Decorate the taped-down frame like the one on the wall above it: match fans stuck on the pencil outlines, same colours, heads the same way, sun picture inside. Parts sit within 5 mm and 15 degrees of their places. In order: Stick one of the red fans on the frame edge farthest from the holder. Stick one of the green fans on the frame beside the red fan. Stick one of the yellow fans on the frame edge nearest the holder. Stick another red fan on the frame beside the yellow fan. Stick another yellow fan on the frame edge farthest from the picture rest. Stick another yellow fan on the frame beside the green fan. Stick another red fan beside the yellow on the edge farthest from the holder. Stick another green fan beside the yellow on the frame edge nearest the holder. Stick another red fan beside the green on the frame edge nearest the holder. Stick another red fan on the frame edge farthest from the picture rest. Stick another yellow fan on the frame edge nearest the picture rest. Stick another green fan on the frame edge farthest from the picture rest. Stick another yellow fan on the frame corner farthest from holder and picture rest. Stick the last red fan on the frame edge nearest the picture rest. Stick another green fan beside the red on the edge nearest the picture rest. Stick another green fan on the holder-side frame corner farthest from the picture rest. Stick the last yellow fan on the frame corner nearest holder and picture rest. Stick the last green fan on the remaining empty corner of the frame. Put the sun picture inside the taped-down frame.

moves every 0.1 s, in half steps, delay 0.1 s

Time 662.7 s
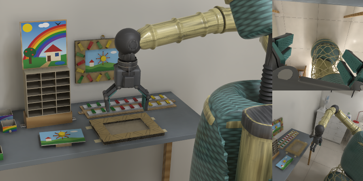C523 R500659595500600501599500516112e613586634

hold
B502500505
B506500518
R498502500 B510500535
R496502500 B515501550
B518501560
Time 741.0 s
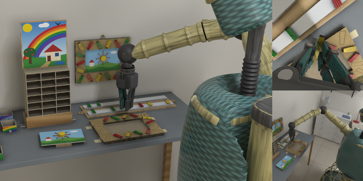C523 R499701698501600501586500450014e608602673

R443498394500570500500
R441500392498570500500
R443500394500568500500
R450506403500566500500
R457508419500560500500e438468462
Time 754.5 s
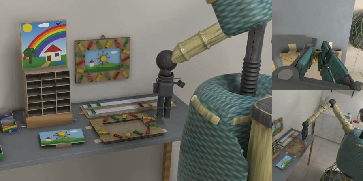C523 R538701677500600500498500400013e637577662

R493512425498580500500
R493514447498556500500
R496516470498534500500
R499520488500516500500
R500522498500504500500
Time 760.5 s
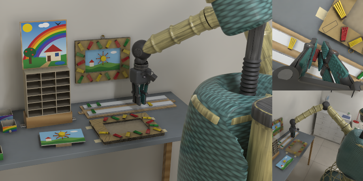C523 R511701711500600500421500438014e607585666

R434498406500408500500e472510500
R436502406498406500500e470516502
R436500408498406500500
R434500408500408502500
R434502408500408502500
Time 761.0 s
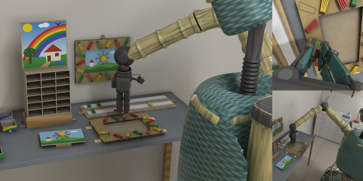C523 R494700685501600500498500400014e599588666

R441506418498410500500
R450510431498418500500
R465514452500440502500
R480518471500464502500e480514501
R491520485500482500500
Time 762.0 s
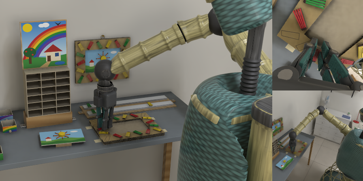C523 R478708663500600500574500433014e586597667

hold
R500500500
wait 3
R500500500500500500510
R500502500500500500508
hold
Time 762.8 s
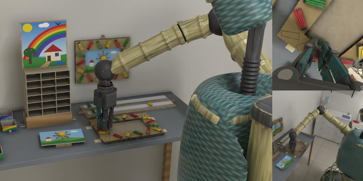C523 R478708663500600500574500433014e586597667

hold
R500492498
R500470498
R500456506500496500508
R496466524500486500500
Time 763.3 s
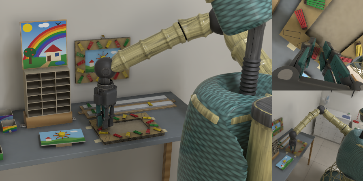C523 R478706663500600500574500433022e587596666

R491486550498472500500
R485494581498454500500
R481496601500440500500
R481498609502436502500
R479500613502436502500
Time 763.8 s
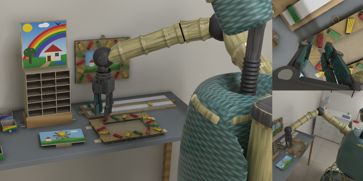C523 R474700683500600499594499467030e588603670

R479502613502436500500
R481504607502438500500e466546502
R482508597502440502500
R485510579502446502500
R489514553502462500500
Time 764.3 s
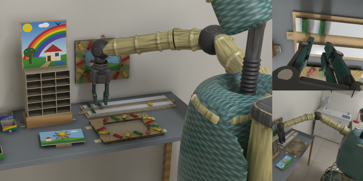C523 R469701711500600499597500524030e581618672

R492512530504478500500
hold
hold
hold
R500500500500500500500
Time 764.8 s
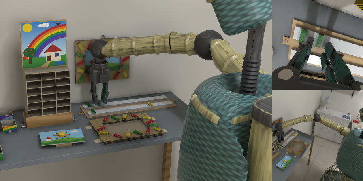C523 R468703717500600500592500538030e577623671

hold
hold
R500512498
R500522498
R500522500
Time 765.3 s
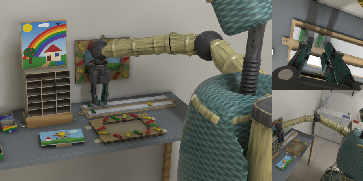C523 R468705717500600500592500538030e577624671

R500514500
R500506500
hold
hold
R498500498500500500478
hold
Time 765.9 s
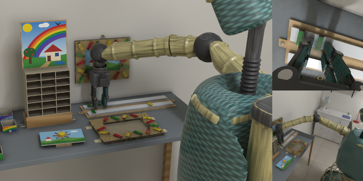C523 R468708717500600500592500538030e577625672

hold
hold
R500500500
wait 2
R500480500500500500504
R500462498500502500500
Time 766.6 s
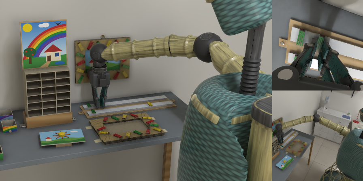C523 R468708717500600500592500538014e577626672

R501462486500516500500
R500478470500534500500e506466496
R497488452500558500500e507450490
R498492434500574500500e507448490
R499494426498582500500
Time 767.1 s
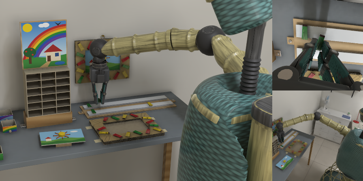C523 R468701711500600500599500513014e579617670

R499496426498586500500
R497500426498586500500
R497498424498584498500
R497498422498586498500e490448475
R497498422498588500500e488442471
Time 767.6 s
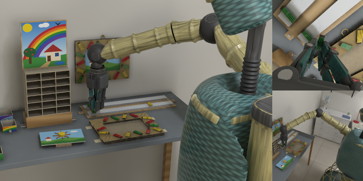C523 R468701693500600501583501445014e580604667

R497502424500590500500
R498506432500586500500
R498512442498576500500
R498514462498554500500
R499518478498532500500
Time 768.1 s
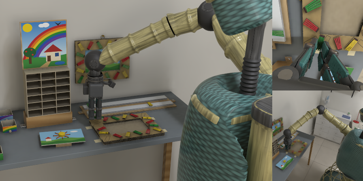C523 R467702671500600500510500401014e575591659

R501520492500514500500
R500520500
R500520500
R500516500
hold
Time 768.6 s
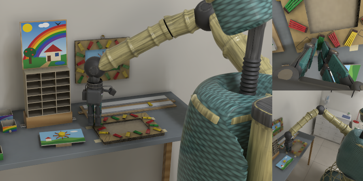C523 R467708668500600500495500400014e572591658

hold
R498504500500500500510
R498504500500500500508
R500502500
hold
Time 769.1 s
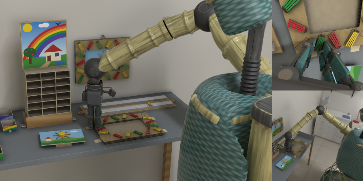C523 R467708668500600500495500400024e572592658

R500492498
R500470498e505482492
R498456504500504500508e507476490
R497466516500518500500e503482492
R498484534500538500500
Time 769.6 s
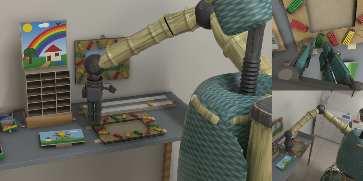C523 R467703669500600500494500400023e573589657

R494494554500560500500
R494494568500574500500
R493496574500580500500
R493502574500582500500e473510490
R494508566500576500500e469512490
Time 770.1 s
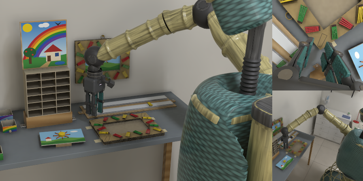C523 R466700684500600500441500420030e570589656

R493510552500566500500
R496512534500546500500
R499512520502526500500
R499506508502512500500
hold
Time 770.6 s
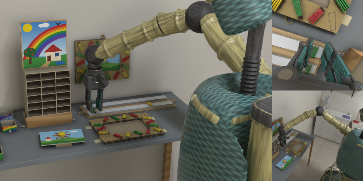C523 R464703696500600499408500460030e564592654

hold
R500512500
R500524500
R500524500
R502514500
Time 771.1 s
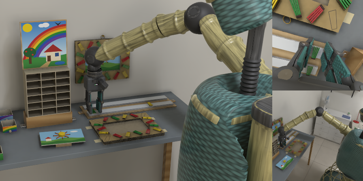C523 R464706696500600500408500462030e563594655

hold
hold
R498500500500500500479
hold
hold
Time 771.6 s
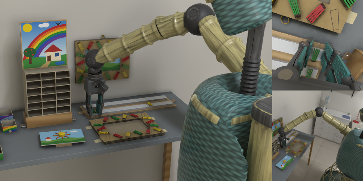C523 R464708697500600500408500462029e563595655

hold
hold
R500498500500500500494
hold
hold
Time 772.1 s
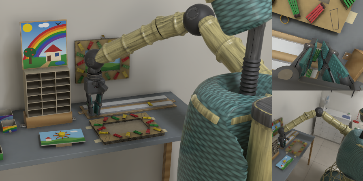C523 R464708697500600500408500462014e563595655

hold
R500478500
R502456500500498500500
R514460501500482500500
R528480502500462500500e529484510
R548494505500434500500
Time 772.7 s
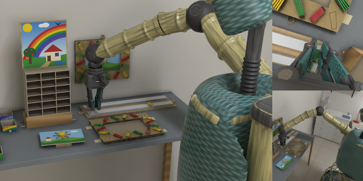C523 R466701697500600500410500456014e566592655

R566494506500410500500
R576496507500400500500
R576498509500396500500e588508538
R576502509500394500500e586510534
R576500509500396500500
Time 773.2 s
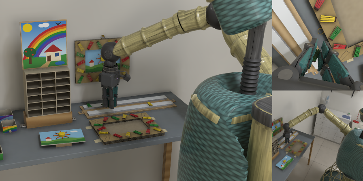C523 R481700698499600501461500408014e586591664

R576500509500398498500
R576500509498396498500
R576502507498396500500
R576504507500396500500e585520518
R570506507500400500500e573520513
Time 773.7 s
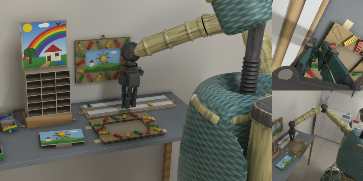C523 R504700701500600500564500423014e611596672

R556510506500410500500
R538516504500434500500
R524518504500458498500
R510520501500480498500
R502520500
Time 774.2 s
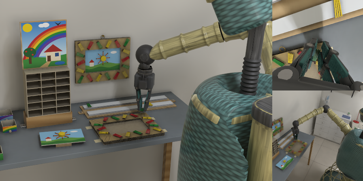C523 R517703703500600500599500484014e626602675

R500520500500500500500
R500518500
R500510500
R500504498
hold
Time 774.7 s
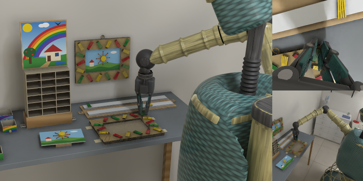C523 R518708703500600500599500487014e626604675

hold
R500500500
hold
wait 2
R500500500500500500510
R498502500500500500508
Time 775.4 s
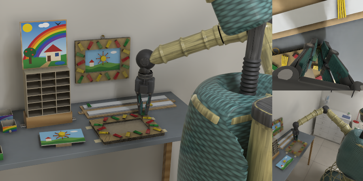C523 R518708703500600500599500487014e626604675

hold
hold
R500492498
R500470498
R502458506500496500508
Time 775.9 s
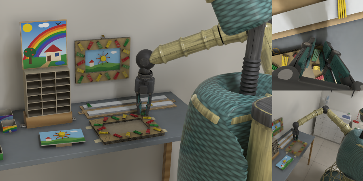C523 R518708703500600500599500487022e626604675

R505466522500488500500
R509484547500476500500
R515494577500462500500
R518498595500452500500
R518504591500452500500
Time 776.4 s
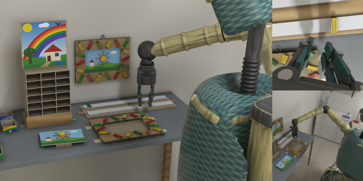C523 R520701713500600500600500505030e628605676

R515510573502458500500
R509514551502470500500
R504512528502482500500
hold
R500500500
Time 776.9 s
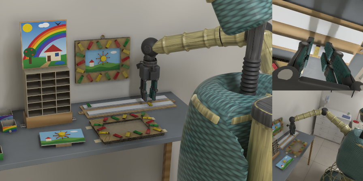C523 R523703731500600499593500537030e626613678

hold
hold
R498512500
R498522500
R500522498
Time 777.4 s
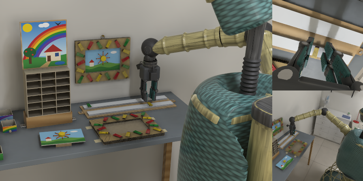C523 R523704731500600500592500538030e626614678

R500514498
R500506498
hold
R500500500500500500479
hold
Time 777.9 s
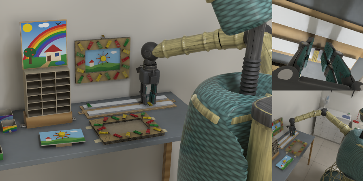C523 R523708731500600500592500538030e626615679

hold
hold
hold
R498498498500500500496
R498498498500500500504
hold
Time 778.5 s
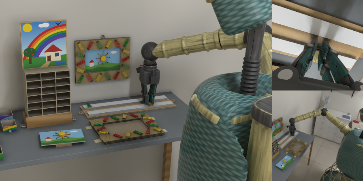C523 R523708731500600500592500538013e626615679

R500500500
hold
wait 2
R500478498
R498460498
R485464487500496500500
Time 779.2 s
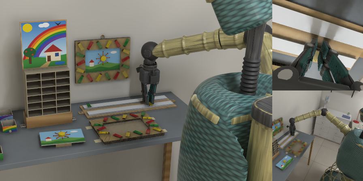C523 R523706731500600500592500538013e626615678

R468480474500492500500
R445490454500486500500
R426492439500482500500
R416496430500480500500
R415498426500478500500e438492494
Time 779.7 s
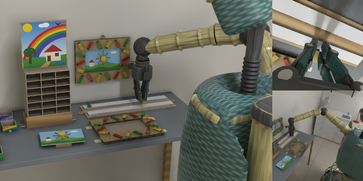C523 R512701722500600500588500547013e620612678

R416500428500480500500e434492492
R414498428500480502500e435494490
R414498428500480502500
R414498428500478500500
R414500428500478500500
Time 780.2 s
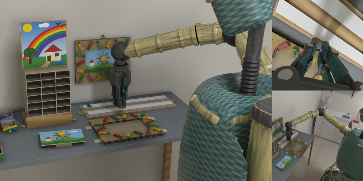C523 R489700702500600500577500563013e602610675

R416502430500480502500
R424506437500482502500
R437512446500482500500
R454514461500486500500
R473516476500492502500
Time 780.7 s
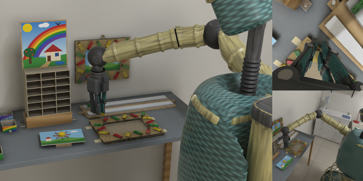C523 R467702684500600500564500577013e583612671

R489520489
R498522498
R500522500
R500518500
R500510500
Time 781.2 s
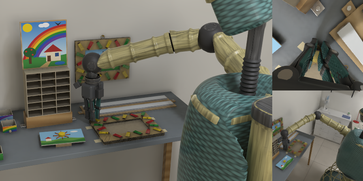C523 R464707681500600500561500579013e579616670

hold
hold
R500500500
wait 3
R500502500500500500510
R500502500500500500509
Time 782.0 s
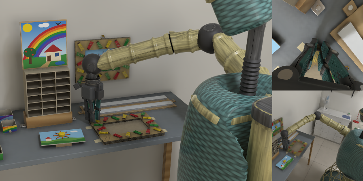C523 R463708681500600500561500579013e579616670

R502504500
hold
R500492500
R500470500
R499456508500504500508
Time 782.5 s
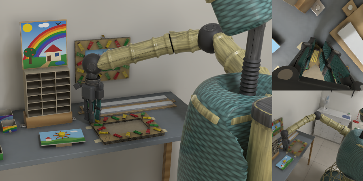C523 R464707681500600500561500579022e579616670

R496466526500512500500
R489486551500524500500
R482496589500538498500
R481498609500548498500
R481502603500548500500
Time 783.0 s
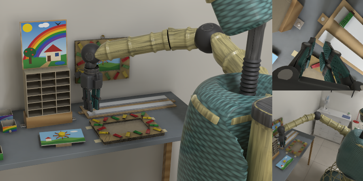C523 R461701696500600500577500564023e577616669

R484510585502542500500
R488514559502530500500
R492512532502518502500
R495504512
hold
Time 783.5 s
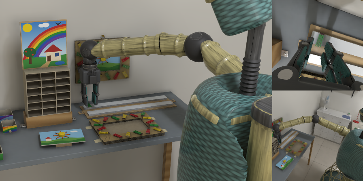C523 R458703712500600499592500539030e567624667

R500500500502500500500
hold
R500504500
R500514498
R500522498
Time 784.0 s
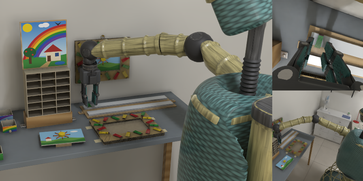C523 R458704713500600500592500538030e567624667

R500520498
R500514500
hold
hold
R500498500500500500478
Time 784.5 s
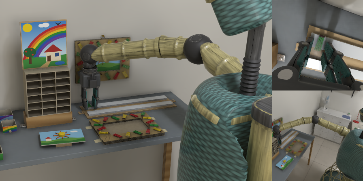C523 R458708713500600500592500538030e567626667

hold
hold
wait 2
R500500498
R500500498500500500504
hold
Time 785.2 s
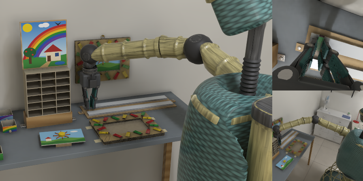C523 R458708713500600500592500538014e567626667

hold
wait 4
R500478500
R500460498e504474496
R505462482500504500500e510464499
R513480461500508498500
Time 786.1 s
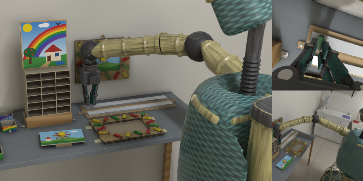C523 R458703712499600500593501538014e567624667

R522490433500512498500
R528494408500518500500
R533494394498520500500
R533496392498520500500
R533498392498522500500
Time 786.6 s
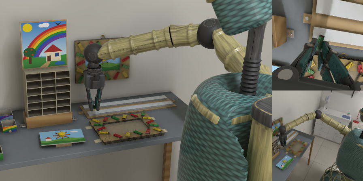C523 R465700690500600501597500524014e578611669

R533498390498522498500e525452492
R533498390498520498500e519454489
R533500390498520500500e517458489
R533500392498520500500e513458487
R533500394498520500500e507460484
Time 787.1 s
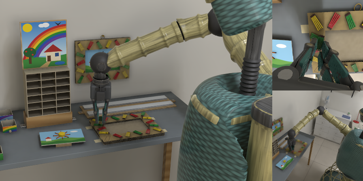C523 R473700663500600501600500506014e586598667

R528504404498520498500e501466484
R525510417498518498500e495474486
R518514441498514500500
R510518463498510500500
R503520484
